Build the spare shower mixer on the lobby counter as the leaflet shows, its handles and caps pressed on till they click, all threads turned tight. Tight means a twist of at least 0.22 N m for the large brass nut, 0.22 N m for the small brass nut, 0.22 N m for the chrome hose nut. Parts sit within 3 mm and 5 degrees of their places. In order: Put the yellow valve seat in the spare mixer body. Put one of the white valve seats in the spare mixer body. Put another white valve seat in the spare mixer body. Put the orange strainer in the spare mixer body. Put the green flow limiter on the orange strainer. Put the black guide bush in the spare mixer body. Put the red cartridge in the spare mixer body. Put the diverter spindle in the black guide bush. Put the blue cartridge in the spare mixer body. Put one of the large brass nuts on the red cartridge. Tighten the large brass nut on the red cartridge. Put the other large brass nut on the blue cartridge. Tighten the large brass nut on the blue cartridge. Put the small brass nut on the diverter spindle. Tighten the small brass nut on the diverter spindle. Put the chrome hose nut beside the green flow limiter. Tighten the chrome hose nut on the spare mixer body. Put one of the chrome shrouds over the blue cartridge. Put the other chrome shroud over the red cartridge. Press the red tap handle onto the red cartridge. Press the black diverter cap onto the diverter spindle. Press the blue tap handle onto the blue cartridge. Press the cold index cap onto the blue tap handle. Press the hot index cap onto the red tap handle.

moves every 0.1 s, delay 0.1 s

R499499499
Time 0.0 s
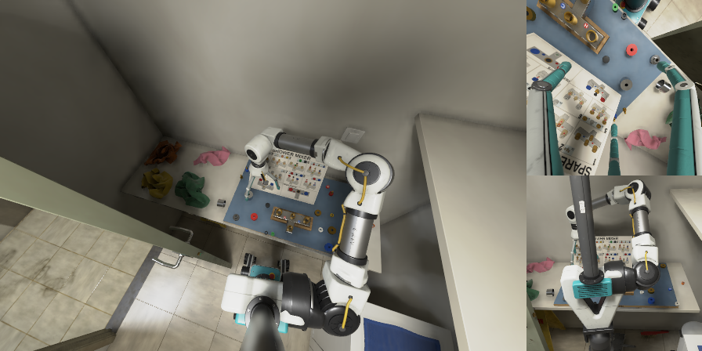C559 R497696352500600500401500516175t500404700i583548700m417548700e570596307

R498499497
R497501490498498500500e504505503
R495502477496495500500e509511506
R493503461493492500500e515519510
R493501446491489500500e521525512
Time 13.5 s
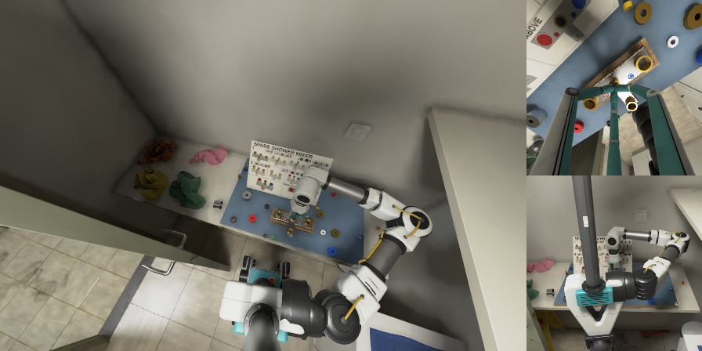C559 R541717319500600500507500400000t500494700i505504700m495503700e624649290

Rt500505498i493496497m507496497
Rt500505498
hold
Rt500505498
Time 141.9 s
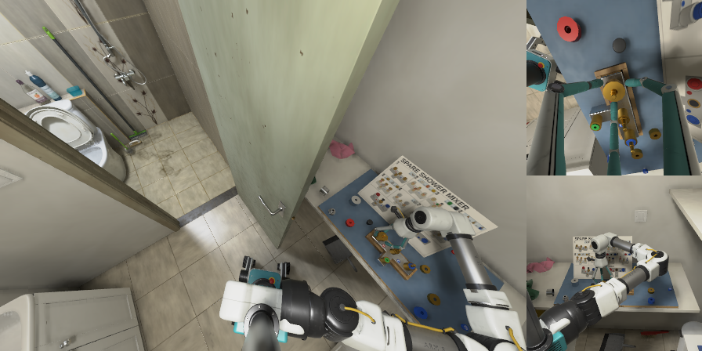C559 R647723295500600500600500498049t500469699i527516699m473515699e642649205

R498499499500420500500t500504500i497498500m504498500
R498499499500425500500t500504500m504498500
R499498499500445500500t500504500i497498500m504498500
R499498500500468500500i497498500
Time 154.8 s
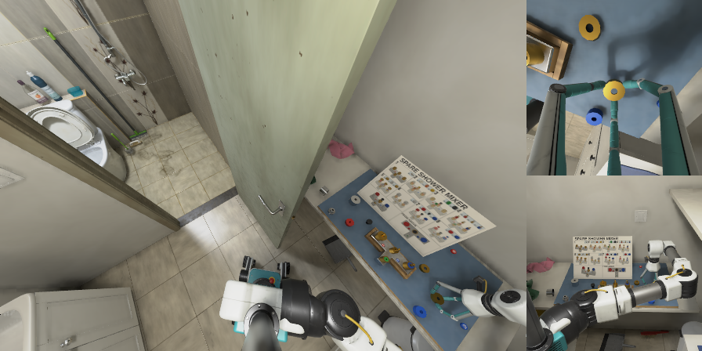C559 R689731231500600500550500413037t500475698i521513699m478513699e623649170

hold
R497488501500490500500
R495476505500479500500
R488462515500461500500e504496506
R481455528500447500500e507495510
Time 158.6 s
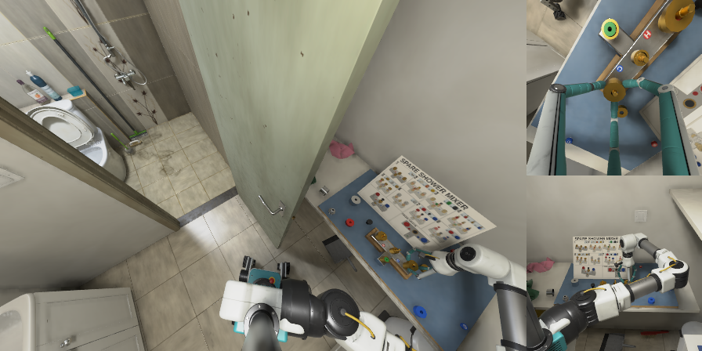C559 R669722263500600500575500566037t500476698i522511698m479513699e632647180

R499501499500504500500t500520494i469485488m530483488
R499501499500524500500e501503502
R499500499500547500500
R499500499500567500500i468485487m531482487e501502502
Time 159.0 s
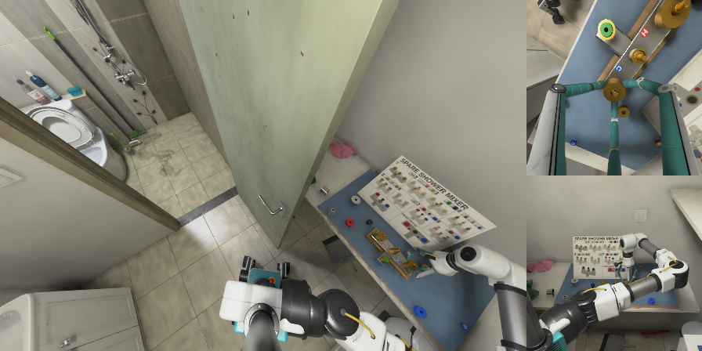C559 R669722262500600501586500551037t500476698i522511698m479513698e632647180

R499500500500576500500
R499501500500580500500e501499502
R499501499500581500500t500521494i467485487m532481487
R499501499500581500500e501500502
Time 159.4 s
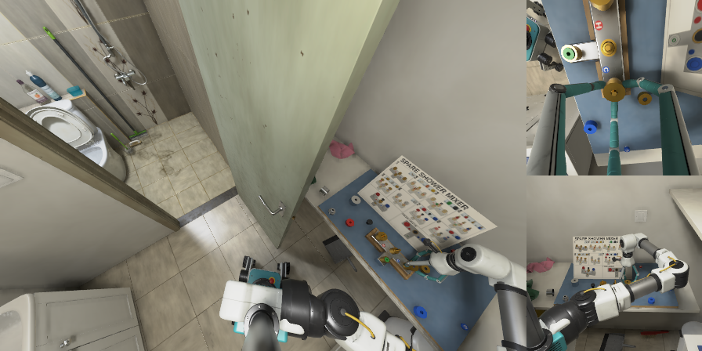C559 R668722263500600501596500471037t500475698i522511698m479512698e632647180

R499501499500581500500
R499500499500581500500e501501501
R499499499500580500500
R499498499500580500500i468486488m532483487
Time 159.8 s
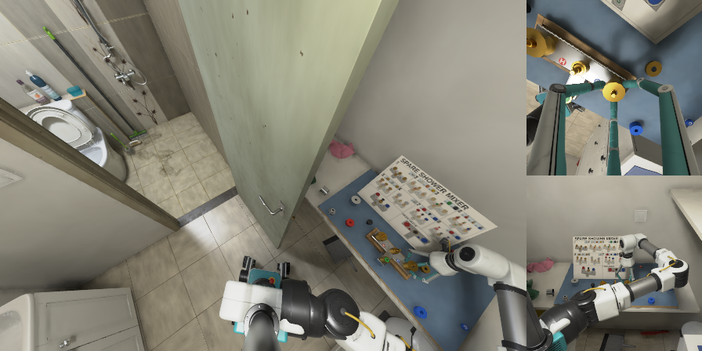C559 R668723262500600500539500408037t500475698i521512698m478512699e631646180

R499498499500580500500e501498502
R498498499500581500500
R498499500500581500500t500520494i469486488m531484487e501499502
R498499500500580500500
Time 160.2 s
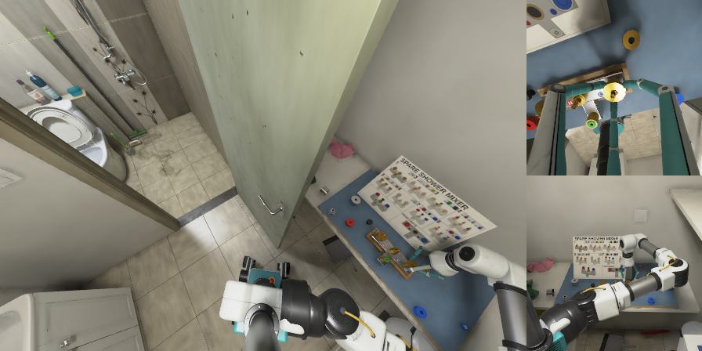C559 R668723262500600500455500411037t500475698i521512698m478512699e631645181

R499498500501580500500e500499500
R499498500501580500500
R499498500500580500500t500521494i469484488m532484487e501498502
R498499500500580500500
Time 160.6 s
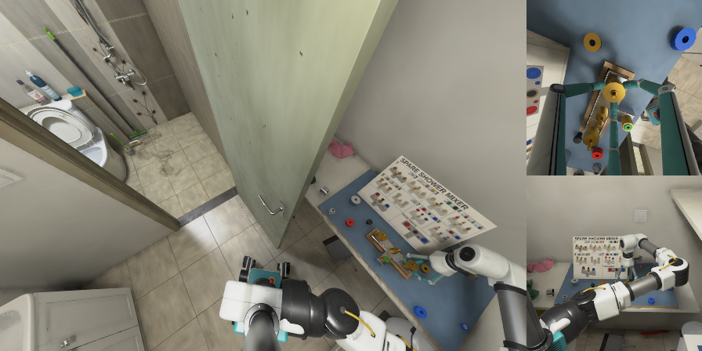C559 R668723263500600500403500476036t500475698i521513698m478512698e631644181

R499499500500580500500e501499502
R499499500500580500500
R499499499500581500500e501499502
R499499499500581500500t500520494i470485488m531484488
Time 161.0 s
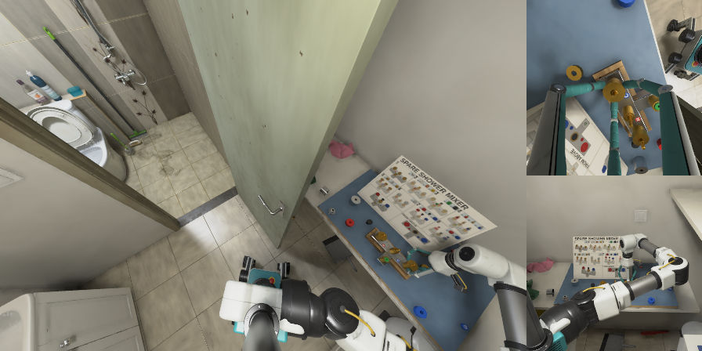C559 R668723262500600500426500567036t500476698i521513698m479513698e631643181

R499499499500581500500t500515496i477489492m523488492e501498502
R499498500500580500500t500505499i492496498m508495498
R499498500500577500500t500499500i500501500m499500500e501499502
R499498500500558500500t500499500i501500500m499500500
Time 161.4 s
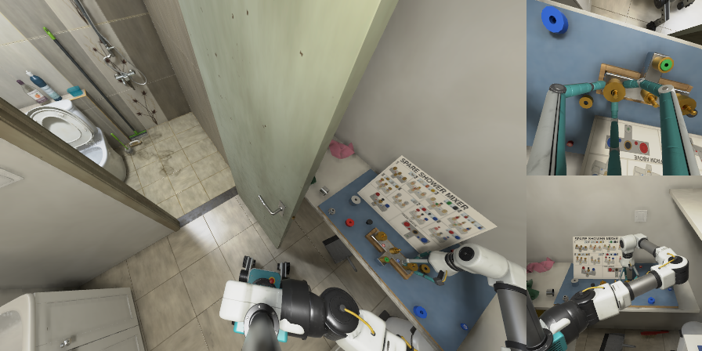C559 R668723262500600500492500600039t500474698i523513699m478514699e631642181

R499499500500532500500t500498500i501501500m498500500
R499499500500493500500
R498499500500459500500t500499500e501504500
R498498499500435500500
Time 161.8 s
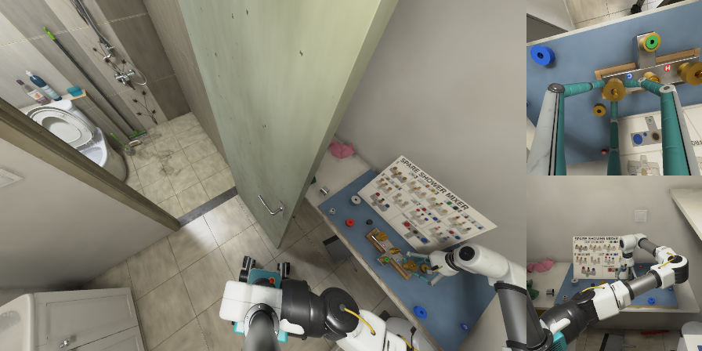C559 R668723262500600500504500600043t500472698i524514699m476514699e631641181

R498498499500424500500e501506500
R499499499500420500500t500501500
R499499500500419500500e502507502
R499499500500418500500
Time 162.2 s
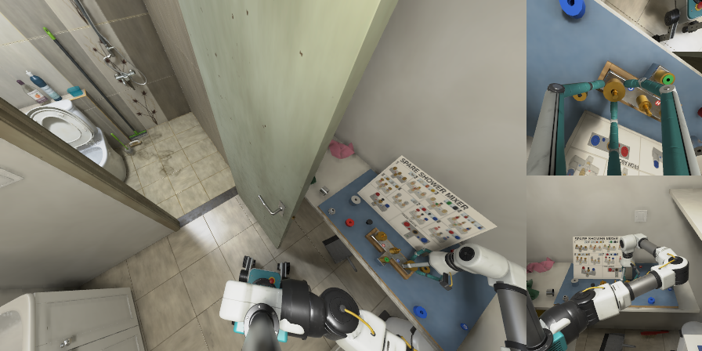C559 R668723262500600500429500570043t500473698i524514699m475514699e631643181

R499499500500418500500
R499499499500418500500e501506500
R498499500500418500500
R498499500500419500500t500499500i501500500m499501500
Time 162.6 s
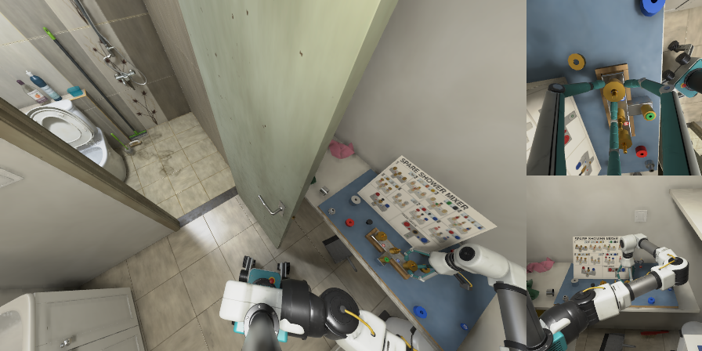C559 R668723263500600500402500478043t500473698i524514699m475514699e631644181

R498498500500419500500e501504501
R499498500500419499500
R499498500500418499500t500499500i501501500e501505501
R499499499500418500500t500499501i501501500
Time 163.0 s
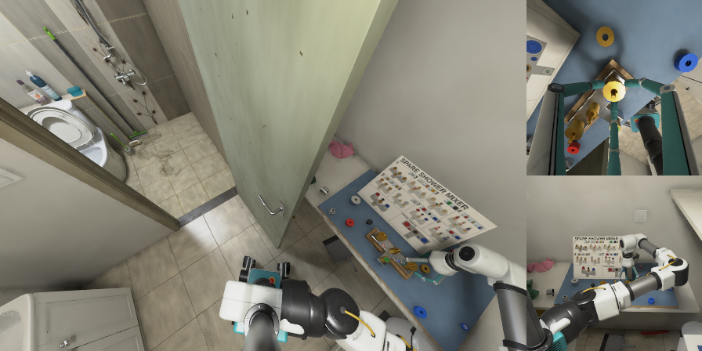C559 R668723262500600500445500417045t500472698i525515699m474515699e631645181

R498499499500418500500t500498501i502501500m499501500e501507500
R499499500500418500500
R499498500500419500500
R499499500500419500500e501504501
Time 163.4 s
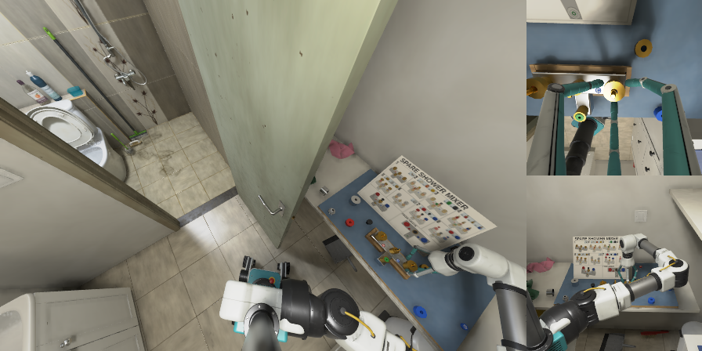C559 R668723263500600500529500404048t500470699i527516699m474515699e631646181

R499499500500419500500t500499500
R499499499500418500500e501506501
R499498499500418500500
R498498499500418500500e501505501
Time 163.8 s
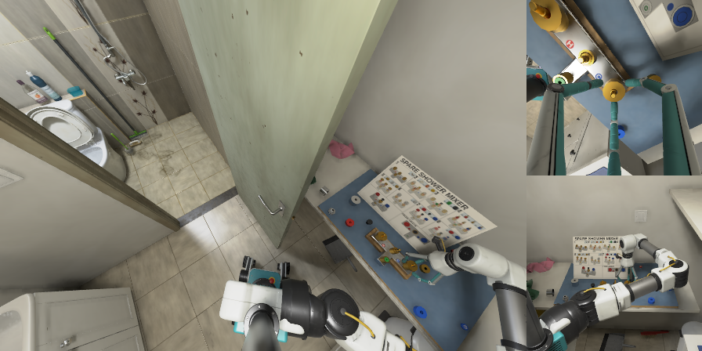C559 R668723262500600500592500462049t500469699i527516699m474515699e631647181

R498498500500418500500t500502500i499499500m501499500
R498499500500419500500t500504500i497498500m503498500e501504501
R499499500500423500500
R499499500500443500500t500504501i497498501m503498501
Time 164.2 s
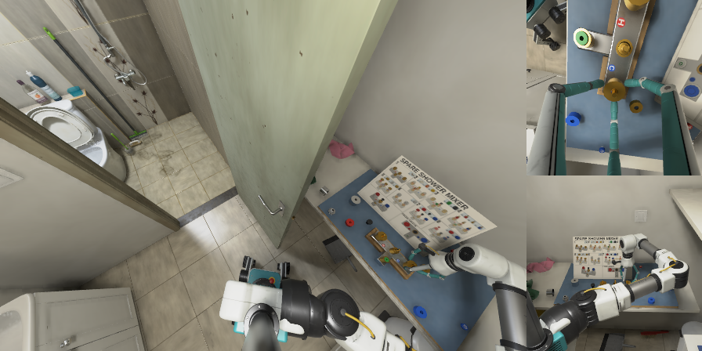C559 R668723262500600500589500546043t500472699i524514699m476514699e631648180

Rt500501500i499500500m501500500
R499498500500486500500t500513496i483490495m517491495
Rt500526490i467481486m533482486
Rt500533487i459476480m541476480
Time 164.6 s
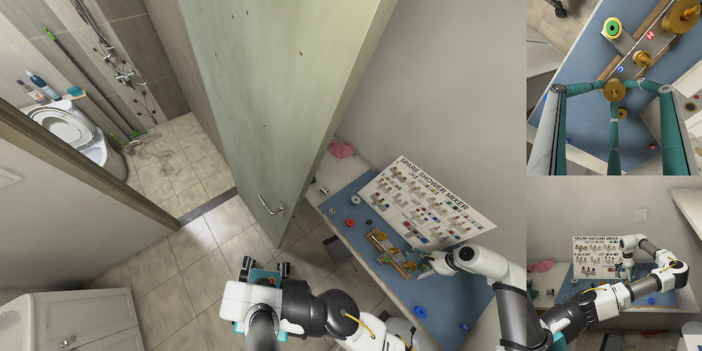C559 R668723262500600500572500570037t500475698i522513699m478513699e631648181

Rm540477481
R499497500500504500500t500532488i459476480m541476480
R499497500500524500500e501503501
R499498500500548500500
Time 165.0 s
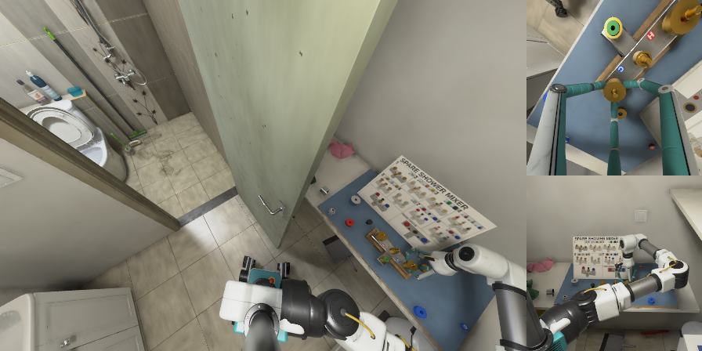C559 R668723263500600500579500561036t500476698i522513699m479513698e631648181

R499499500500567500500e501500502
R499499500500576500500i458475480
R499499500500579500500e501499502
R499499499500581500500
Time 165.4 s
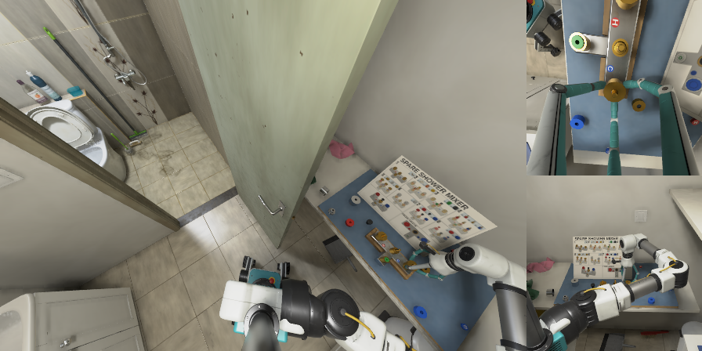C559 R668723263500600500600500497036t500476698i521513699m478512698e631647181

R499499499500581500500e501502501
R499499499500581500500
R499499499500581500500
R499499499500581500500e501499502
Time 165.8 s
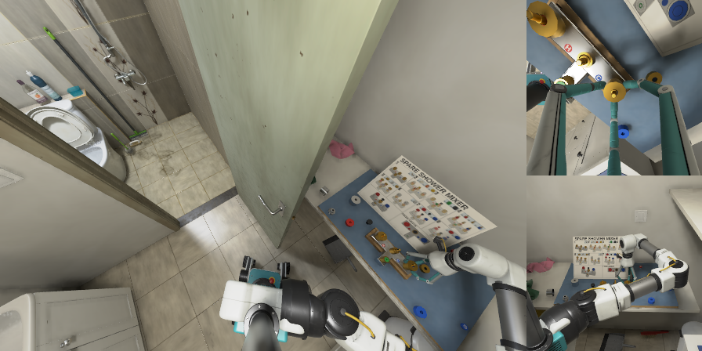C559 R668723263500600500552500415036t500476698i521513699m478512698e631647181

R499499499500581500500
R499499499500581500500
R499499499500581500500e501499502
R499498499500581500500
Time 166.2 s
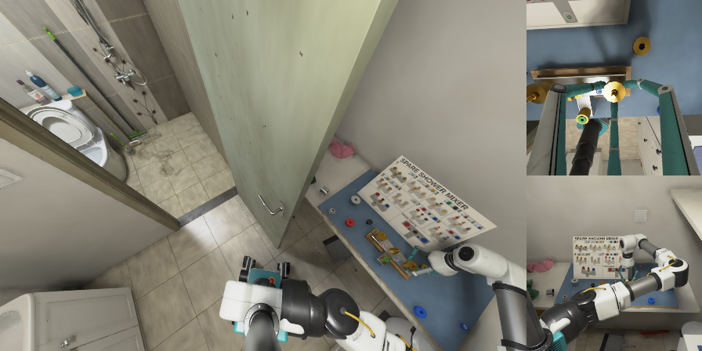C559 R668723263500600500479500402036t500476698i521513699m479513698e631646181

R499498499500581500500
R498498499500581500500e500499500
R498498499500581500500
R498498499500581500500
